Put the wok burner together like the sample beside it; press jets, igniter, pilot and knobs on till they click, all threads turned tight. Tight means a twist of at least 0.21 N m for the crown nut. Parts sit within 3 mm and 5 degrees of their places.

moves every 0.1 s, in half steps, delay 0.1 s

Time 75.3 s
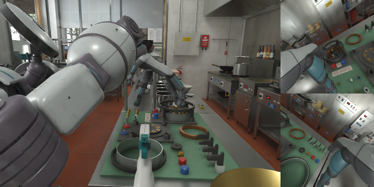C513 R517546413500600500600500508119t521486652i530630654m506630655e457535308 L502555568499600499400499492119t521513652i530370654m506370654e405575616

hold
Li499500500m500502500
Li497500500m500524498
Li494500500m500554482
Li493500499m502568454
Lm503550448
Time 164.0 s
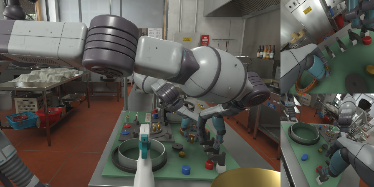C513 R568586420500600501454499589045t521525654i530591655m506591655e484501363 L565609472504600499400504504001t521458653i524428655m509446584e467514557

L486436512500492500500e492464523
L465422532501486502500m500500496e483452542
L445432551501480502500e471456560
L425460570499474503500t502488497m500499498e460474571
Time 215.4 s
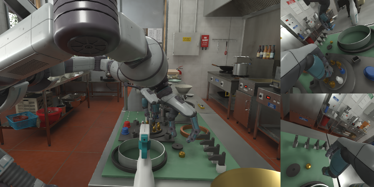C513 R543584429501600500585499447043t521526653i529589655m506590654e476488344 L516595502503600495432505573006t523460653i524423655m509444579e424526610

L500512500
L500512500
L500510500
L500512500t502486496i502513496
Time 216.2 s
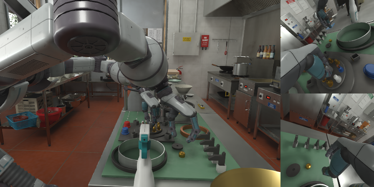C513 R543584429501600500584499447043t521526653i529589655m506590654e476488344 L516600502503600496432505573006t522460653i524423655m509444579e424529610

hold
hold
hold
Rt500497501i500505501m500496498
Rt500486503i498518502m501480486
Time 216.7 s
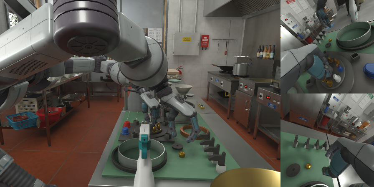C513 R543584429501600500584499447043t521526653i529590655m506590654e476488344 L516601502503600495432505573006t522460653i524423655m509444579e424529610

Rt500472502i495528501m501470466
Rt500466499i493529498m502470447
Rt500473496i494523495m501486457
Rm501495478
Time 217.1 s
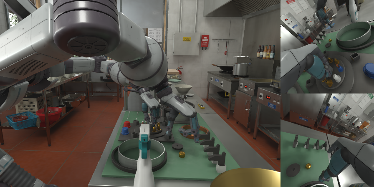C513 R543584429501600500584499447072t521495654i524620656m507556610e476488344 L516601502503600495432505573006t522460653i524423655m509444579e424529610

Rm501499490
Ri500502500
hold
hold
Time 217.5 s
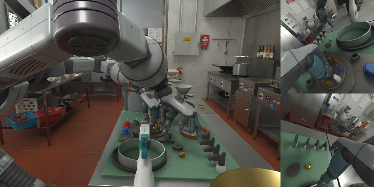C513 R543584429501600500584499447086t521486652i522630652m508554594e476488344 L516601502503600495432505573006t522460653i524423655m509444579e424529610

hold
Lt501489497i501511497
L500500500t500496499i500504499
L500480500t500501500i500499500e500488500
L508458499500502500500e504480498
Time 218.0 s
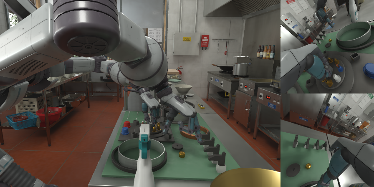C513 R543584429501600500585499447085t521486652i522629653m508554593e476488344 L516601502503600495432505573007t522461653i523423655m509444579e424529610

L538444497501506502500t500501500i500499500e523476488
L572448496501508502500i500499500e551478470
L604466494503510501500t500502500i499497500m500500502e572488455
L621486493503514501500t500506500i499494500m500499505e585500443
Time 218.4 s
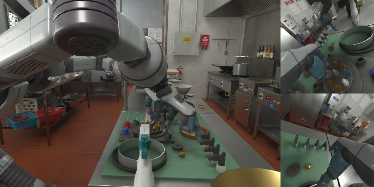C513 R543583429501600500584499447085t521486652i522629653m508554593e476488344 L524591502502600496434505575009t522463653i524422655m509444579e429525607

L627498493503516503500t500508500i499492500m500501508e588510435
L625500494503516501500i499494500m500504507e587514429
L625500494504516498500m500501507e588516420
L621508495504514500500t500501500m500501505e585520413
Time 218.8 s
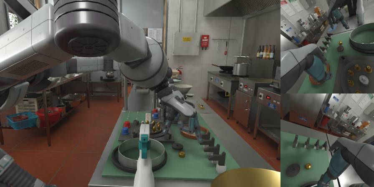C513 R543584429501600500584499447085t521486652i522629653m508554593e476488344 L550589500500600497443502582019t522469653i522414655m509445586e448526593

L608530494504512500500e575528415
L591552495504510498500m500500503e561536423
L556564499504506498500e537536448
L526550500501504497500e515526474
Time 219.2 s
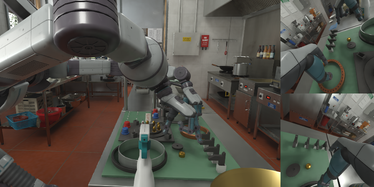C513 R543584428501600500584499446085t521486652i522629653m508554593e476488344 L572595499498600499452500588020t522471653i522413655m509446591e464532575

L503530503
L499510503
hold
hold
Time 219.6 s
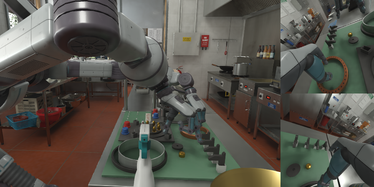C513 R543584429501600500585499447085t521486652i522629653m508554593e476488344 L576602499499600499454500589021t522471653i522413655m509446593e466536572

L500502500
hold
hold
Lt499501500i500499500
Lt499513502i500484500m499497509
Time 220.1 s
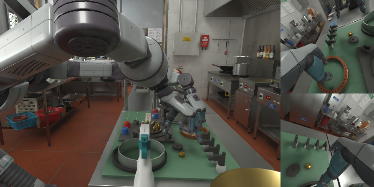C513 R543584429501600500585499447085t521486652i522629653m508554593e476488344 L576602499499600500453500588021t522471653i522413655m509446593e466536572

Lt496538499i500462495m497477534
Lt500560487i501441483m495433547
Lt499558478i506445477m496410531
Lt499539479i508465481m500422508
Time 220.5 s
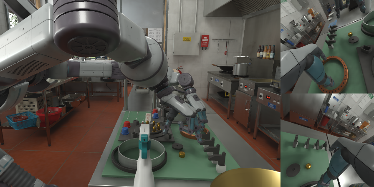C513 R543584429501600500584499447085t521486652i522629653m508554593e476488344 L576602499499600500453500588082t519504654i522377651m506425626e466536572

Lt501519485i506483489m502457494
Lm502478492
Lt502503495i501497498
hold
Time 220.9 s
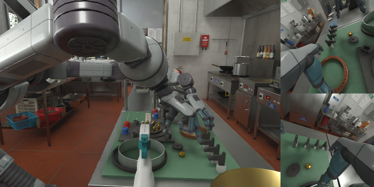C513 R543584429501600500584499447085t521486652i522629653m508554593e476488344 L576602499499600500453500588119t521544632i529341631m506346635e466536572

Lt500500499
hold
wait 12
L500518500t501497502i500503503m500502503
L501534502t501495504i500506505m500505505
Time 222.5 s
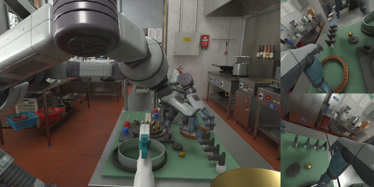C513 R543584429501600500585499447085t521486652i522629653m508554593e476488344 L576602499499600500453500588119t521544630i530340630m506340631e466536572

L501544502t501495504i500506505
L503538501500498500500t500496505i500505505m500505505
L500530500t500497505i500504504m500505504
L500516500t500497504i500504504m500505504
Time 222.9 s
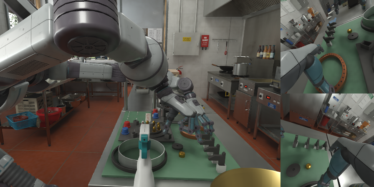C513 R543584429501600500584499447085t521486652i522629653m508554593e476488344 L576610499499600500453500588119t521539634i530346636m506345636e466541571

Lt500495504i500505505m500505505
Li500505504m500504504
Li500506504m500505504
Lt500501499i500507504m500506504
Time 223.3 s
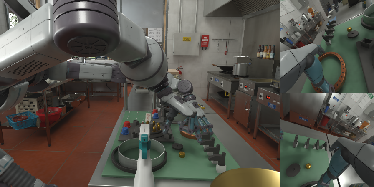C513 R543584429501600500585499447085t521486652i522629653m508554593e476488344 L576612499499600500453500588119t521534640i530351641m506351642e466542571

Lt500504497i500505504m500505504
Li500504503m500505504
Li500498499m500505504
Lm500506503
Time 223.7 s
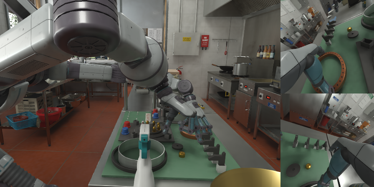C513 R543584429501600500584499447085t521486652i522629653m508554593e476488344 L576612499499600500453500588119t521537638i530356645m506357647e466542571

Lt500497502i500504502m500502500
Lt500490506i500511505m500505500
Lt501482510i500517507m500508501
Lt501481509i500517506m500509502
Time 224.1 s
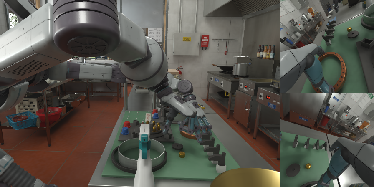C513 R543584429501600500584499447085t521486652i522629653m508554593e476488344 L576612499499600500453500588119t521534640i530358646m506359648e466542571

Li500518507m500511503
Lt500481507i499518506m500511503
Lt500482507
Li499520507m500512503
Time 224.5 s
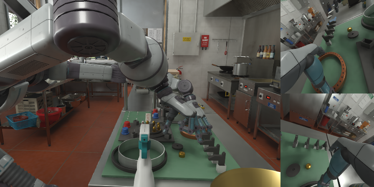C513 R543584429501600500585499447085t521486652i522629653m508554593e476488344 L576612499499600499453500588119t522529644i530358647m506359648e466542571

Lt499485506m500513503
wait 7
Lt499485505i499521507
hold
hold
hold
hold
Lt499487505m501513503
hold
hold
hold
hold
hold
R501512523500492500500t500506501i500499500 L498500501t499487504i499522506
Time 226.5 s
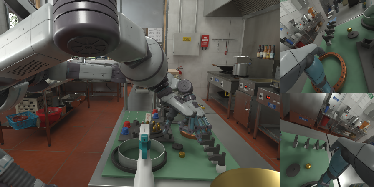C513 R543584429501600500584499447085t521486652i522629653m508554593e476488344 L576612499499600499453501588119t521529644i530359647m506360649e466542571

R504524550500480500500t500510502i499496501 L498494501
R505538580500464500500t500512501i499493501 L498470501502504499500e504480500
R507546595500452500500t500512500i500491501 L498440501502508499500e502464504
R505552595500446500500t500512500i500490501 L488402498502516499500t496488504i499522507e502452506
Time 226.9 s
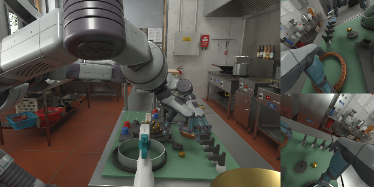C513 R544589438500600500591500459075t521495653i521625654m508554593e479491349 L576611500499600500454500589119t523529644i530359647m506360649e466541571

R503558585502450499500t500511500i500490500 L470382500501524502500e498452510
R501556560504464498500t500511500i500490500 L442384500500532500500e482456529
R499550533502478499500t500507500i500489500 L412410502500536500500e467466546
R498532512502490499500t500505500i500489500 L388450506501540502500t496489504m501513503e458486554
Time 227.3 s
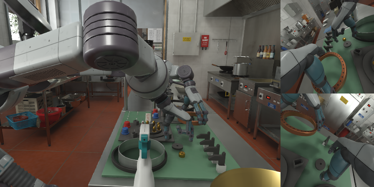C513 R546600456500600499600500492054t521509653i521612654m508554593e485497358 L570589500500600500469500595119t522529644i530359647m506360649e465531575

Rt500504500i500494500 L376474504499542503500e450496557
Rt500499500i500499500 L370492504499542503500e449504556
Rt500510500i501491500m500500498 L370496504499542503500e447504555
R500500500t500501500i500498500m500500499 L370504504499538503500e449508549
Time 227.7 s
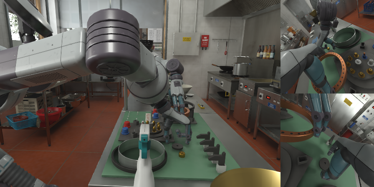C513 R545604457500600500600500496044t522514653i521603655m508554593e486500358 L544583501500600500498500600119t521529644i530359647m506360650e454530587

Rt500506500i500494500 L376520504500534504500e449514545
Rt500497500i500503500m500500501 L402550504500530504500t498489503m501513502e463522531
Ri500502500 L434580502500524504500e478534516
Ri500503500 L468582500e491536504
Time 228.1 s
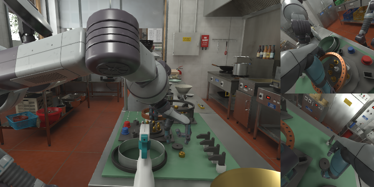C513 R545604457501600500600499496038t522518653i522598655m508554592e486500358 L520588502500600500524500597119t521529644i530359647m506360650e444533597

L490562498501504502500e497528499
L499530498e501514497
L497506499e500502500
Le502494499
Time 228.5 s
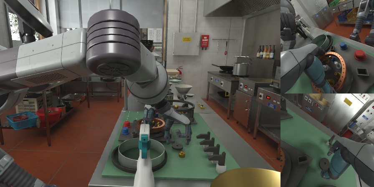C513 R546605457500600500600500496042t521515653i522601655m508554593e486500358 L516603502499600501529500596119t523529644i530359647m506360650e443539597

hold
hold
L501500497498500501500
L500500496496500502500
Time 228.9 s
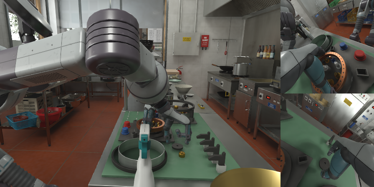C513 R545604457500600500600500496042t521515653i522601655m508554593e486500358 L515602502499600501529500596119t523529644i530359647m506360650e443538597

L498504496
L499506498t495490503i499523507m501514502
L500508500
L500506500
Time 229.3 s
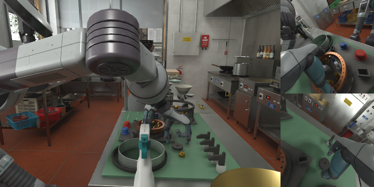C513 R545604457500600500600500496042t521515653i522601655m508554593e486500358 L515604501498600499529502596119t523529644i530359647m506360650e443540597

L498506501
L498506501
L500508500
L500504500
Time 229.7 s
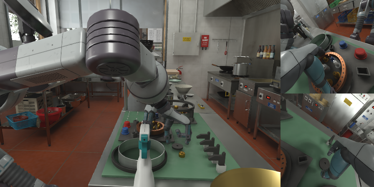C513 R545604457500600500600500496042t521515653i522601655m508554593e486500358 L515606501498600499529501596119t522529644i531359647m507360650e443541596

hold
hold
R500512500t500503500i500498500 Lt497491503i498524507
R502524499t500506500i500495500
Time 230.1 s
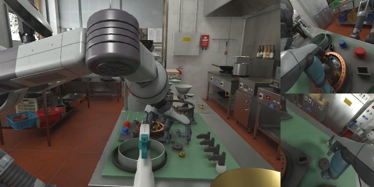C513 R546604457500600500600500496042t521515653i522601655m508554593e486500358 L515607501498600499529501596119t522529644i531359647m507360650e443541596

R501526497
R501518497i500495500
R500510500t500504500i500495500
Ri500495500 Lt497490503i498525507m501514503
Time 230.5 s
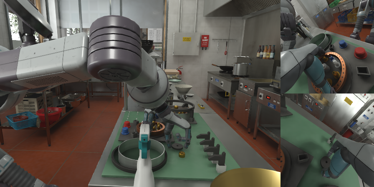C513 R546609457500600500600500496034t521521653i522595655m508554593e487503359 L515607501498600499529501596119t522529644i530359647m507360650e443541596

Rt500503500i500495500
Rt500499500i500499500
Rt500504499i500495499m500500499
Rt501509499i501491499m500500496
Rt501513498i501488498
Rm500500496
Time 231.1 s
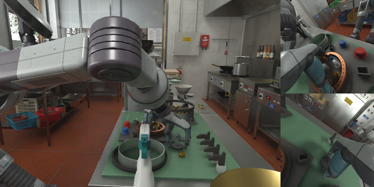C513 R546609457500600500600500496029t521523653i522591654m508554592e487503359 L515607501498600499529501596119t522529644i530359647m507360650e443541596

Rt501514498i502487498m500500496
Rt501513498m500500496
Rm500500496
Rm500500496 L500502500t503493503i499520506m501512502
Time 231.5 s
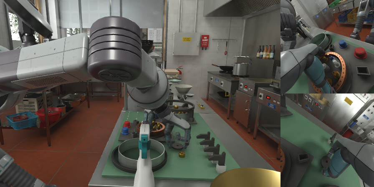C513 R546609457500600500600500496028t521524653i522591655m509554586e487503359 L515607501498600499529501596119t522529644i530359647m507360650e443541596

R500498500 Lt498497501i499507503m500504501
Rm500500496 L500504500t499500500i500499500m500499500
R500496500 Lt496500499
L499498498t499501499i500500499m500500499
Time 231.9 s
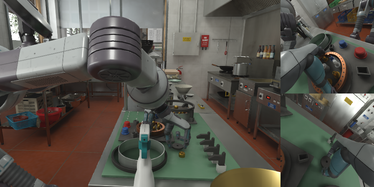C513 R546609457500600500600500496028t521524653i522591655m509554582e487503359 L516607501498600499529501596119t524529644i530357647m506359650e443541596

Rm500501498 L499482498t500502499m500500499
R500494500 L496462500t498503498i500499498m500498498
R494478507 L473454507t496506495i500493494m500492493e480476519
R486458519 L443460515500496500500t499507492i500491492m500489490e453472539
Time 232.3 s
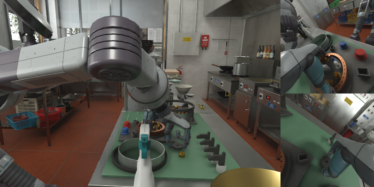C513 R546609457500600500600500496029t521524653i522591655m509555579e487503359 L515603501498600499529501596119t523532643i531357646m506358648e443540597

R468448548e502464532 L413476525500492500500t501504496m500492492e427482554
R451448575e507464553 L392490532500490500500i499496497e408490560
R441458594e512470571 L383498536498488501500t500499502e393492562
R439464599e513474579 L383498536498486501500e387490558
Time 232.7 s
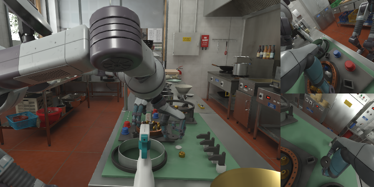C513 R540599466501600500600499496029t521524653i522591655m509555579e487497364 L499598506499600500524501597119t522538637i530348638m506348639e429536607

R437466598e511478584 L382498534501486502500e383488551
R438466595e509478585 L381498532501486502500i500501500e380488545
R440466594 L383498531499486503500e375486539
R444474588 L384500533499486503500
